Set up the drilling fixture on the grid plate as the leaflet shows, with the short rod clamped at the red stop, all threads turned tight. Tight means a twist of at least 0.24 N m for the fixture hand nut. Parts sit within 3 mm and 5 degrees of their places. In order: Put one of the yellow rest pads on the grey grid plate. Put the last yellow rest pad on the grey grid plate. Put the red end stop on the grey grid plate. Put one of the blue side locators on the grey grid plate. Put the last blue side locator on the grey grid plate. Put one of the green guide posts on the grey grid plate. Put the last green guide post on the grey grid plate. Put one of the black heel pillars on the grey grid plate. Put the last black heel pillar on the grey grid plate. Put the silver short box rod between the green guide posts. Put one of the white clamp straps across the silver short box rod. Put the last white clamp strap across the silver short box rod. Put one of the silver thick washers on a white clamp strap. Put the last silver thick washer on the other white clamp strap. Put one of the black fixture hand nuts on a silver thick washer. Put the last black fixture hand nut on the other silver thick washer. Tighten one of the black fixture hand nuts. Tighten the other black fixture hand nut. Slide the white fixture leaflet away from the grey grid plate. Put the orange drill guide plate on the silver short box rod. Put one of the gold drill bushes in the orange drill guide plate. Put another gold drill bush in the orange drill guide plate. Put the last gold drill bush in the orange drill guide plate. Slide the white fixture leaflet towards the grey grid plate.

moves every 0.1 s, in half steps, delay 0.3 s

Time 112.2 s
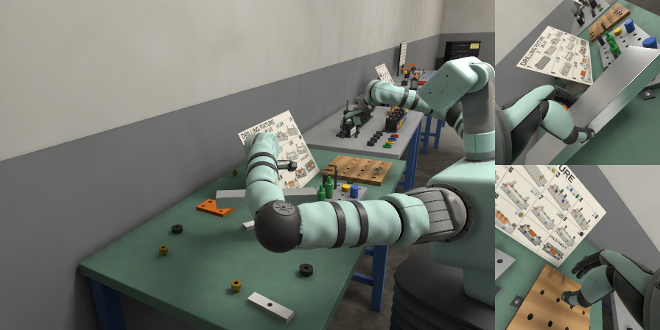C521 R598598595500600500428500569034t513516604i520563606m506563605e685574561 L512610485500600500504500400043t513488604i519432605m504432605e512581390

L581492553502468501500
L575490550503466499500
L573490547501464498500
L571492546501464498500
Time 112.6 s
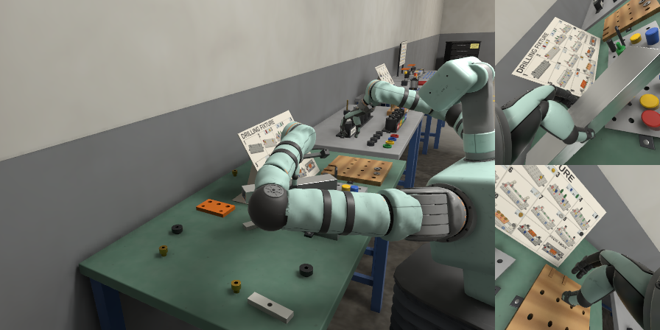C521 R598598595500600500428501569034t513516604i520563606m506563605e685574561 L528609496500600499525499403043t513488605i519432605m504432605e510579407

L569492545503464499500t503461485
L565492543502464501500
R502496496 L561494539500464500500
L555494533501464498500
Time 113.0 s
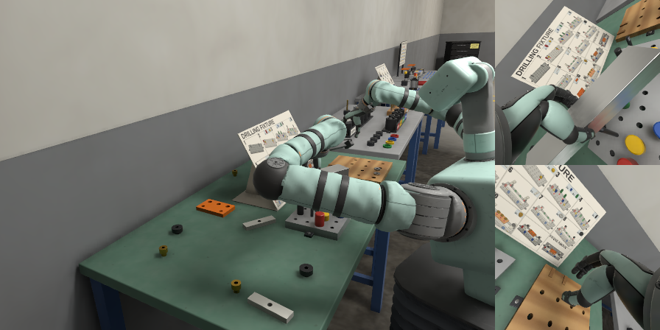C521 R599598595500600500428500569034t513516604i520563606m506563605e685574561 L546608509500600499552499415043t513488605i519432605m504432605e514572429

L550494530501466498500
L548496529502470501500
L546500528502476501500e555486558
L537514524501484498500
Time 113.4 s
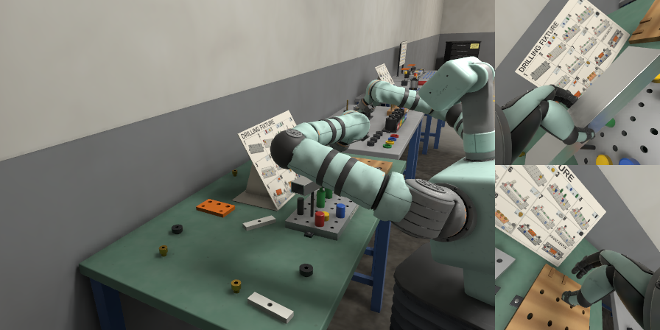C521 R599598596500600499428500569034t513516604i520563606m506563605e685574561 L559608519500600500574500433043t513488604i519432605m504432605e525562448

L526528516501490498500
L513538505
L504538497
L500522496t502461486
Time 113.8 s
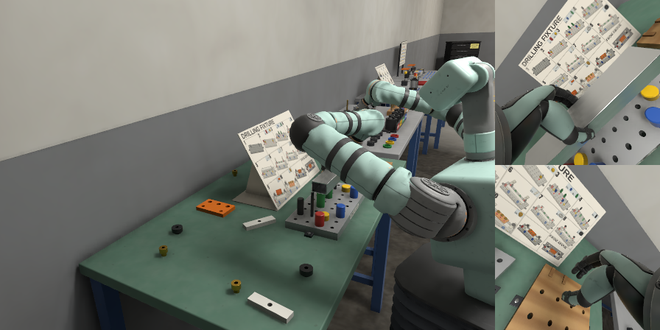C521 R599598596500600499428500569034t513516604i520563606m506563605e685574561 L569610526500600500585500448043t513488604i519432605m504432605e536558460

hold
hold
hold
hold
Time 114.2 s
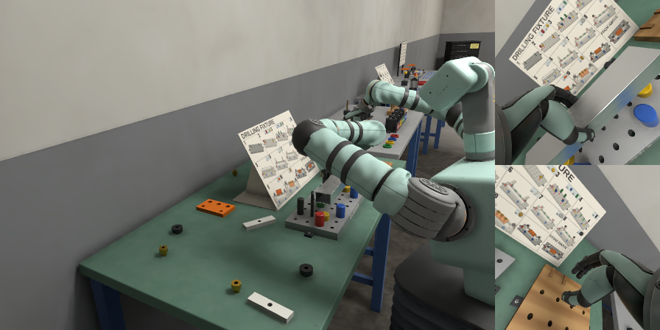C521 R599598596500600499428500569034t513516604i520563606m506563605e685574561 L571618527500600500586500449043t513488604i519432605m504432605e538562463

hold
L498494495
L498494495
hold
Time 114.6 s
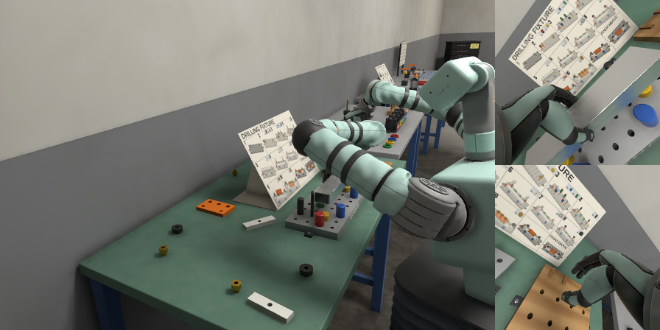C521 R599598596500600499428500569034t513516604i520563606m506563605e685574561 L571618527500600500586500449043t512488604i519432605m504432605e538562463

hold
L499498497502498501500
L498502499502496501500
L501504498
L502506496
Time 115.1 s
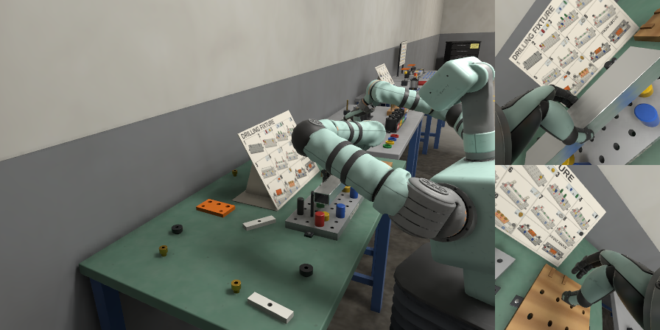C521 R599598596500600499428500569034t513516604i520563606m506563605e685574561 L570618526500600500586500449043t512488604i519432605m504432605e537562463

L500510496
L499512497
L499510497
L500508496
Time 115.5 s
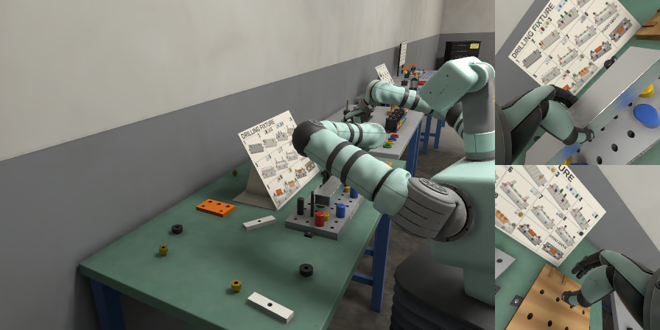C521 R599598596500600499428500569034t513516604i520563606m506563605e685574561 L570620527500600501587500451043t511488604i519432605m504432605e538562464

L502506496
L501504498
L499500497
L500496496t505460486
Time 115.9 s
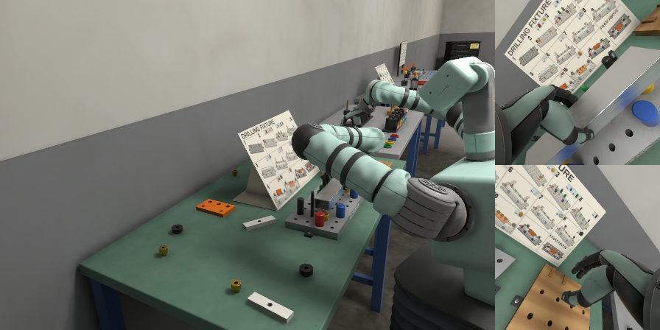C521 R599598596500600499428500569034t513516604i520563606m506563605e685574561 L570624527500600501587500451043t511488604i519432605m504432605e537564464

hold
hold
L500506496
L499518497
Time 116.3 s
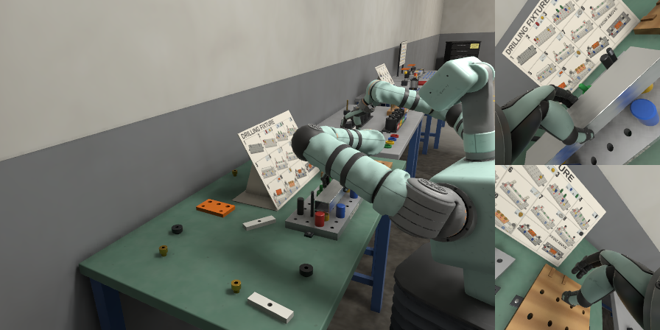C521 R599598596500600499428500569034t513516604i520563606m506563605e685574561 L570625527500600501587500451043t512488604i519432605m504432605e537565465

L501514498
L500504496
hold
L497494492
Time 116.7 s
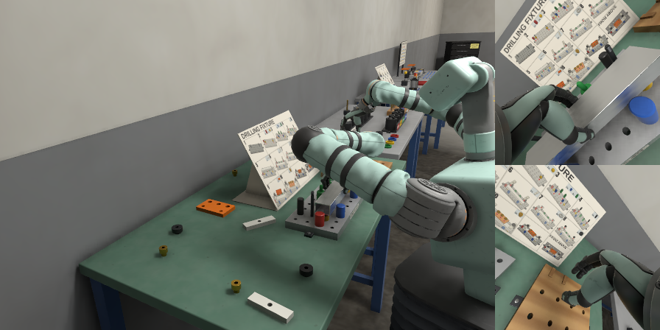C521 R599598595500600499428500569034t513516604i520563606m506563605e685574561 L570628527500600501587500451043t512488604i519432605m504432605e537567465

L497494492
L497494492
hold
L500496496e496512500
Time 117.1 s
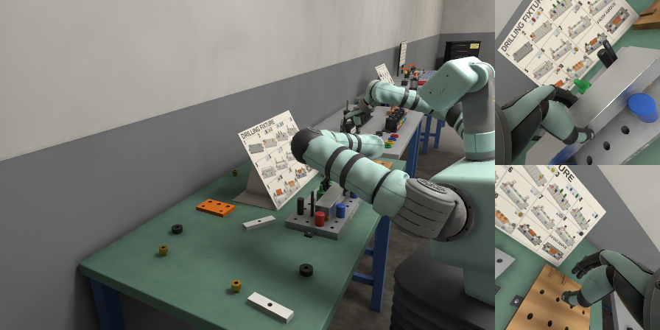C521 R599598596500600499428500569034t513516604i520563606m506563605e685574561 L570629526500600501587500451043t512488604i519432605m504432605e537567465

hold
hold
hold
Lt501478496i499511499m500511498
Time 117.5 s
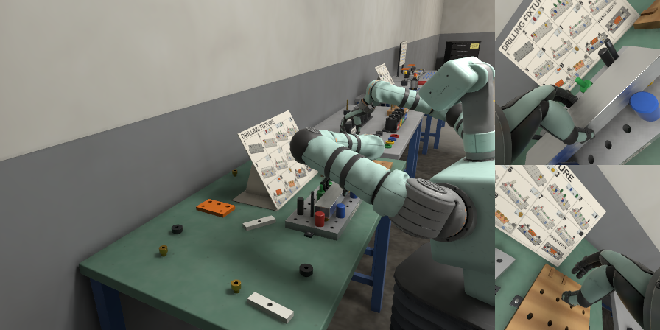C521 R599598596500600499428500569034t513516604i520563606m506563605e685574561 L570629526500600501587500451043t512488604i519432605m504432605e536568464

Lt499500500i500501500m500501500
Lt500501500i500499500m500499500
Lt500501500i500498500m500498500
L499494497t500501500i500498500m500498500
L499488497t500501500i500497500m500497500
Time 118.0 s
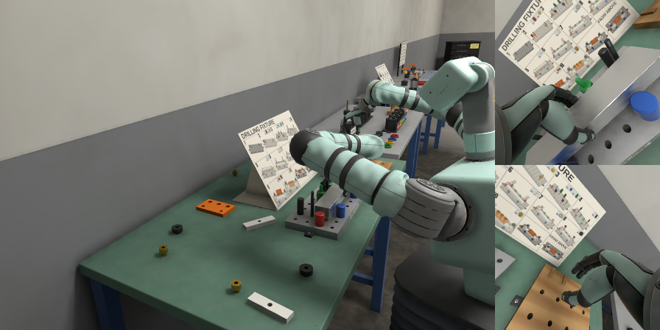C521 R599598596500600499428500569034t513516604i520563606m506563605e685574561 L570629526500600501587500451046t512490605i519431605m505431605e536568464

L499468497t500509499i500492500m500492500
L496448495t500511499i500491500m500491500
L474442489500506500500t500507500i500494500m500494500
L448446479500512500500t500501500i500499500m501499500
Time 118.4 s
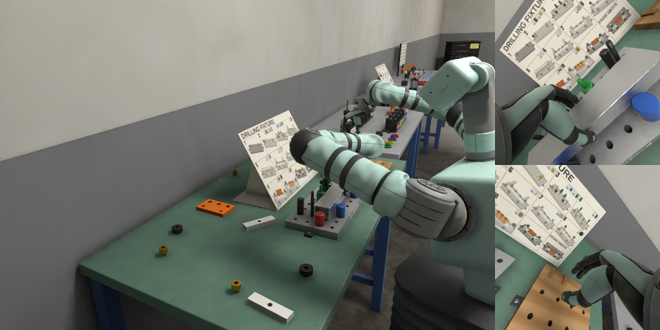C521 R599598595500600499428500569034t513516604i520563606m506563605e685574561 L570627526500600501587500451051t512492605i519428605m505428605e536568464

L423462471500520500500i500502500m501502500
L407476467500528500500e424542416
L399486465500528500500t500499500e430550409
L397492464500524500500e443548410
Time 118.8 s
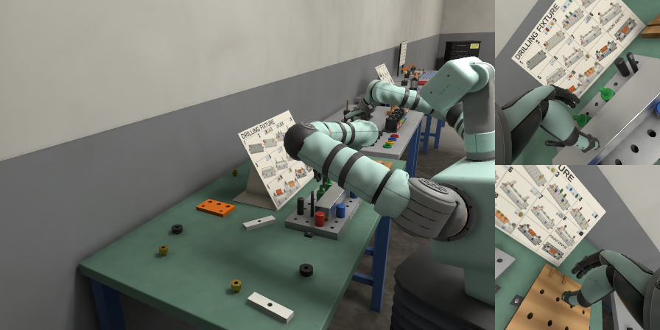C521 R599598596500600499428500569034t513516604i520563606m506563605e685574561 L562616523500600501584500445066t512500604i520421606m505421605e532562457

L400494463500522500500
L400496463499520502500
L401502464499518502500
L400510466502518501500
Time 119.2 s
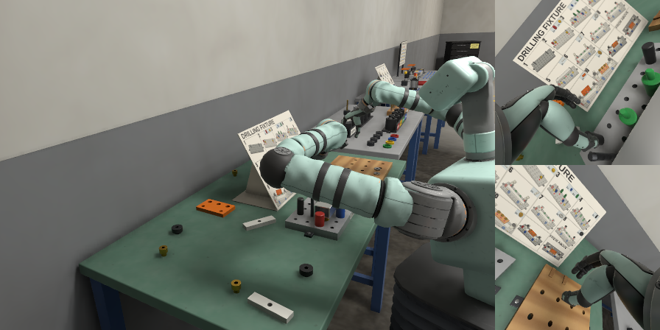C521 R599598595500600499428500569034t513516604i520563606m506563605e685574561 L539613516501600500571500429063t512499604i520423606m506423605e517571438

L407528467502520501500
L416546470499520502500
L435564477499520502500
L456574484500518500500
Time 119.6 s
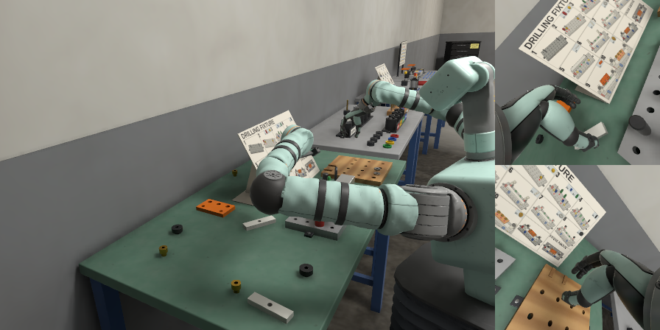C521 R599598595500600499428500569034t513516604i520563606m506563605e685574561 L517616509501600501559500420063t512499604i520423606m506423605e511578419

L478568491500514500500
L494552495502508501500
L502528496502504501500
hold
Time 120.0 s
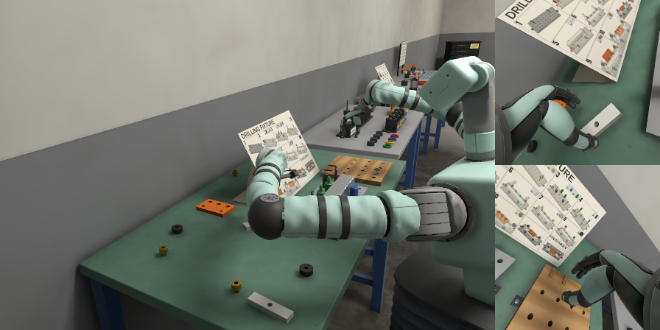C521 R599598595500600499428500569034t513516604i520563606m506563605e685574561 L504631504501600500547499412063t512499604i520423606m506423605e509587409

hold
hold
hold
hold
L502496501
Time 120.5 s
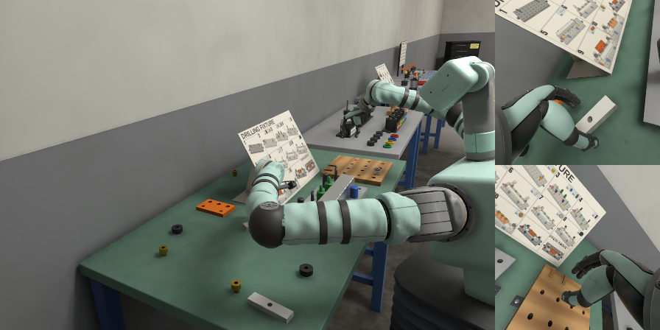C521 R599598595500600500428500569034t513516604i520563606m506563605e685574561 L504636504500600500545500410063t512499604i520423606m506423605e510591408

hold
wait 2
L504508502t500494500i500504500m500505500
L505520503
L504522500t500494500i500504500m500505500
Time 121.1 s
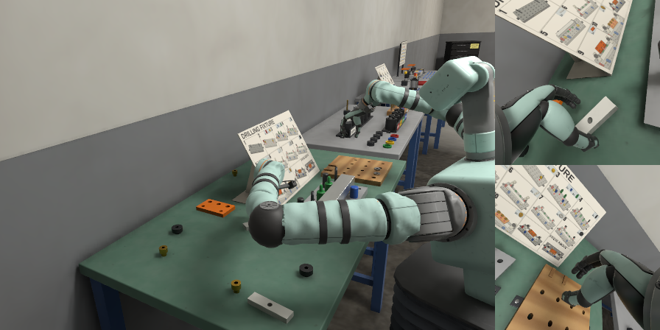C521 R599598595500600499428500569034t513516604i520563606m506563605e685574561 L504636504500600500545500410063t512499604i520423606m506423605e510591408

L501520498t500494500i501504500m500505500
L501516498t500495500i501504500m500505500
L501508498t500495500i500504500m500505500
L501502498t500496500i500505500m500505500
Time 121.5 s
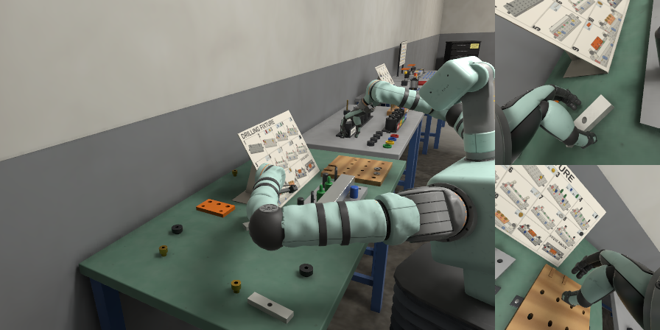C521 R599598595500600499428500569034t513516604i520563606m506563605e685574561 L504641505500600500545500410052t512493604i520427606m506428605e510593409

Lt500496500i500505500m500506500
Lt500496500i500505500m500506500
Lt500496500i500505500m500506500
Lt500496500i500506500m500506500
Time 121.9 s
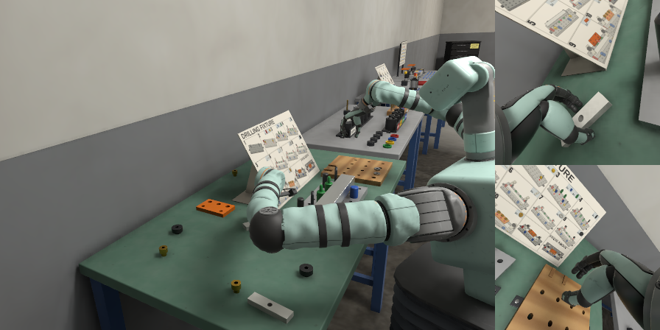C521 R599598595500600500428500569034t513516604i520563606m506563605e685574561 L504643505500600501545500410042t513488604i520432606m506434606e510595409

Lt500496500i500506500m500506500
Li500506500m500506500
Lt500496500i500506500m500500499
Lt500496500i500506500
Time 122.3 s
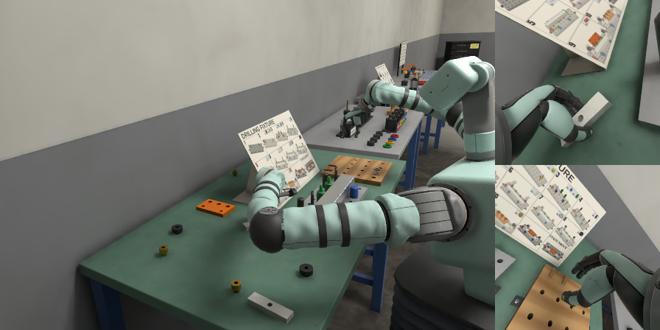C521 R599598595500600499428500569034t513516604i520563606m506563605e685574561 L504643505500600500545500410031t513484604i520438606m506441606e510595409

Lt500495499i499504499m500505498
Lt502480494i498511496m499513496
Lt504467487i497518493m499519493
Lt505463482i497519492m499519491
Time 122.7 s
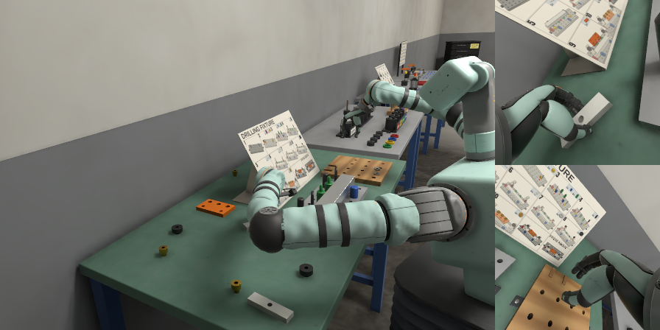C521 R599598595500600499428500569034t513516604i520563606m506563605e685574561 L504643505500600501545500410025t513481605i520444606m506442605e510595409

Lt505462482i498520492m499520491
L502494496
L503486499
L503466499500506500500i495518493
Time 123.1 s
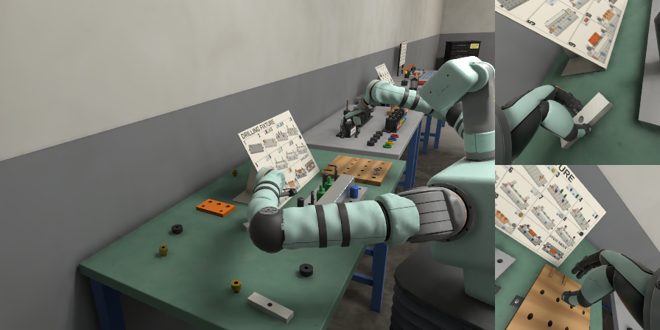C521 R599598595500600499428500569034t513516604i520563606m506563605e685574561 L504643505500600500545500410021t513479604i519445605m508445605e510595409

L505446498500514500500
L514426498500522500500t507462481m494521489
L526416498500530500500
L539420498500532500500
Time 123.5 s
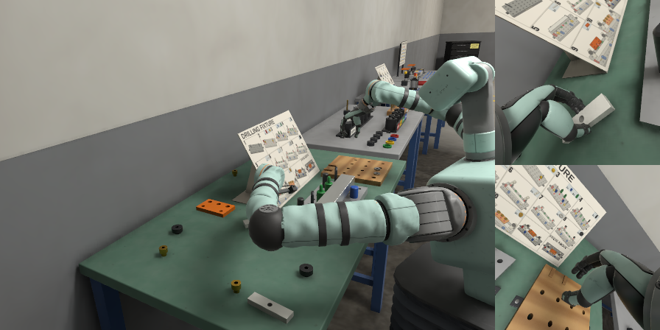C521 R598598595500600499428501569034t513516604i520563606m506563605e685574561 L504640505500600500543500410021t511479604i523447605m510445606e510593409

L550430499500534500500t508463482
L561442500500534500500
L571450498500534500500
L575460499500534500500
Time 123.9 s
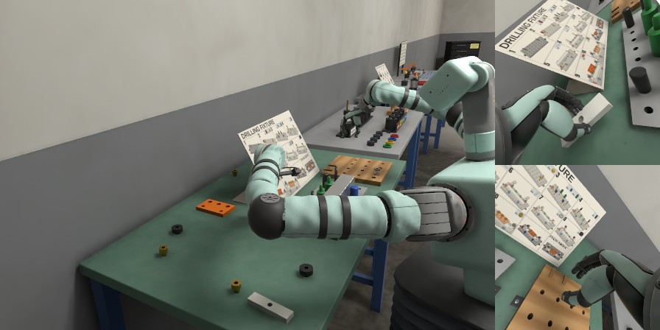C521 R599598595500600500428500569034t513516604i520563606m506563605e685574560 L511623505500600500521500402021t512479604i520445605m505445605e509586408

L572468499500534500500i497520492m499519491
L564474499500534500500
L557480498500534500500
L550484499498534499500t500462482m504516492
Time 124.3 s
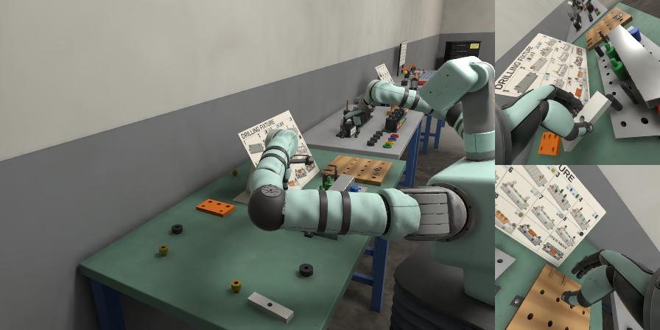C521 R599598595500600499428501569034t513516604i520563606m506563605e685574560 L524614505500600500498500400021t516480604i520445605m505446605e510583410

L544488498499534497500
L544490498501532498500
L547496497500528500500t498462481
L537506499500520500500
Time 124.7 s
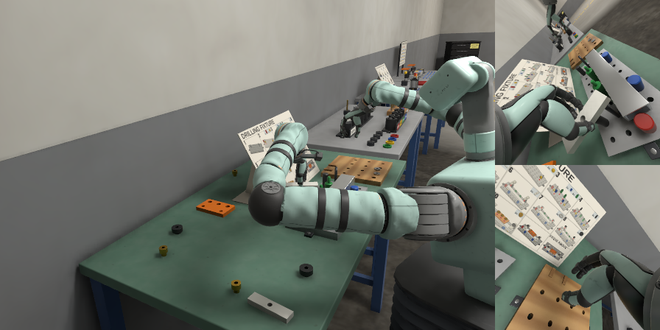C521 R599598595500600499428500569034t513516604i520563606m506563605e685574561 L537611505499600500472500404020t518480605i520445605m501449605e510582414

L523512499500514500500
L510508498500508500500i495519493m496520490
hold
hold
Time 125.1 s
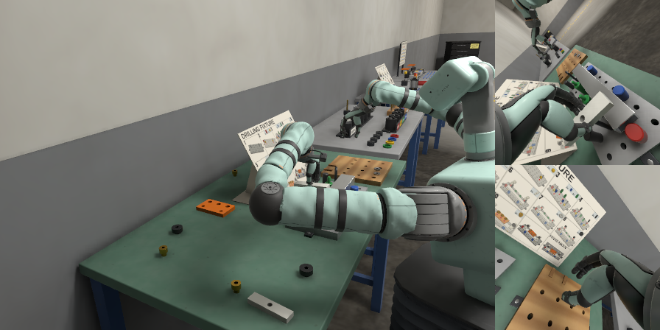C521 R599598595500600499428500569034t513516604i520563606m506563605e685574561 L546611505500600500452500412021t513479604i522446605m508445606e510584418

hold
L502494496504494502500t507463483i498519492m498522489
L504494497508486506500
L504494497509482509500
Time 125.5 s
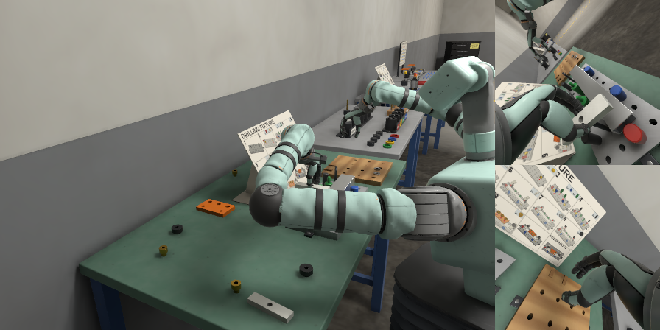C521 R599598595500600499428500569034t513516604i520563606m506563605e685574561 L547613505500600500450500413021t510479604i519446606m506444606e510586419

L504494497508484506500
L504494497504492505500
hold
L501496498
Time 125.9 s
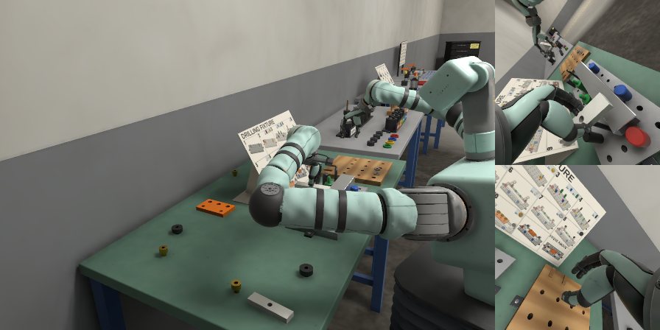C521 R599598595500600499428500569034t513516604i520563606m506563605e685574561 L547612505495600505459502409021t512479604i520446606m506445606e510585417

hold
hold
hold
hold
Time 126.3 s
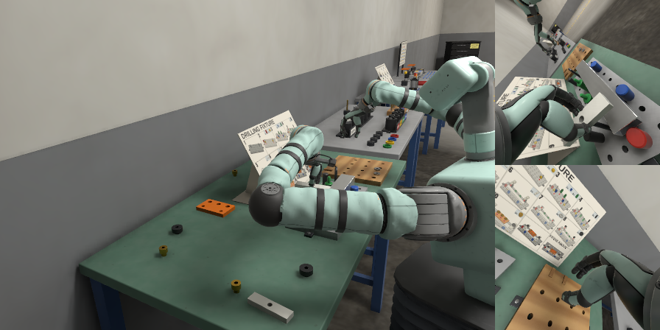C521 R599598595500600499428501569034t513516604i520563606m506563605e685574561 L547612505494600506461503408021t512480604i520446606m506445606e510584417

L502496496
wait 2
L502496496501506498500
L502498496501512498500
hold
L501500498
L501502498
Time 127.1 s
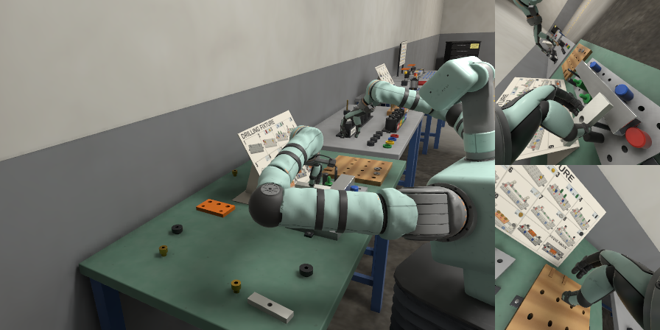C521 R599598595500600499428500569034t513516604i520563606m506563605e685574560 L547613505494600506460503408021t512480604i520446606m506445606e510585416

L502502496
L502502496
L502502496
L501500498
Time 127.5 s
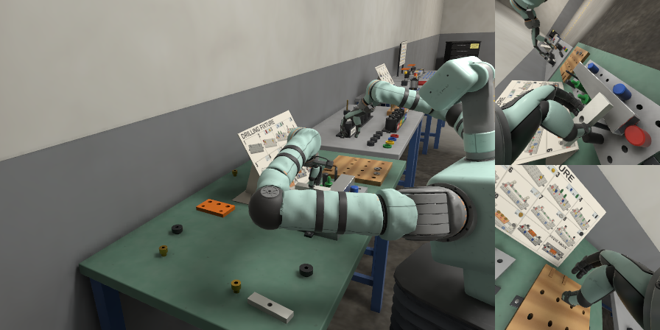C521 R599598595500600499428500569034t513516604i520563606m506563605e685574561 L547614505495600506456503410021t512480604i520446606m506445606e510586416

Lt506463482m498522488
hold
hold
L502508496
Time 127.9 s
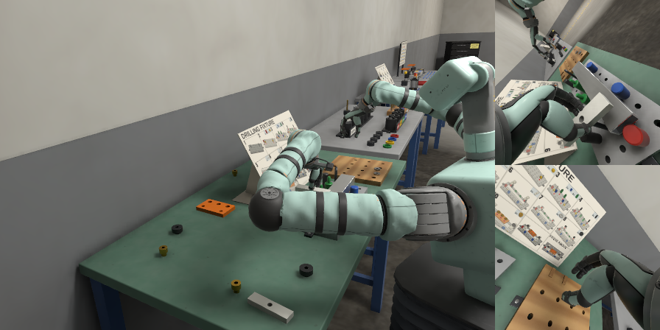C521 R599598595500600499428500569034t513516604i520563606m506563605e685574560 L547615505495600506456503410021t512480604i520446606m506445606e510587416

L502520496
L501524498498502499500
L501522498
L502516496
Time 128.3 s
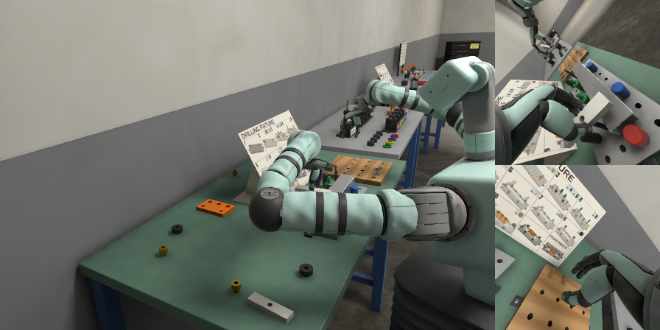C521 R599598595500600499428500569034t513516604i520563606m506563605e685574560 L547615505495600506456503410021t514480604i520446606m506446605e510587416

L504506497
hold
L502496496
hold
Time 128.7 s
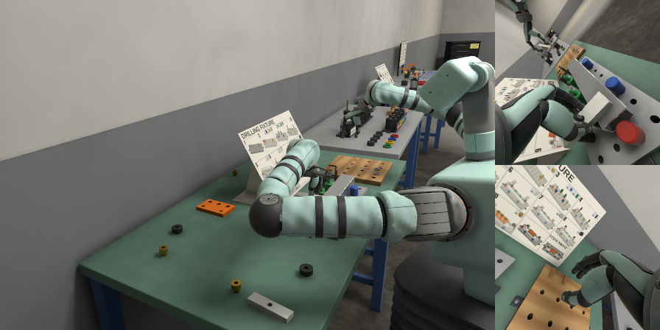C521 R599598595500600499428501569034t513516604i520563606m506563605e685574561 L547622505495600506455503411021t514480604i520446606m506446605e510590416

hold
L502496496503506499500
L502496496503512499500
L502496496500508500500
hold
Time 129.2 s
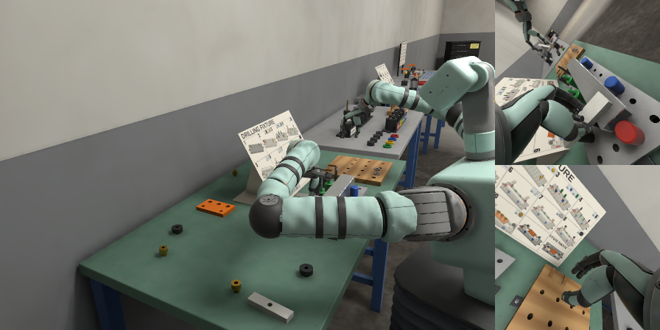C521 R599598595500600499428500569034t513516604i520563606m506563605e685574561 L547622505495600506455503411021t514480604i520446605m506446605e510591416

hold
Lt501479494i499510497m499511495
Lt500499500i500500501m500501500
Lt500501500i500499500m500499500
L501494498t500501500i499499500m500499500
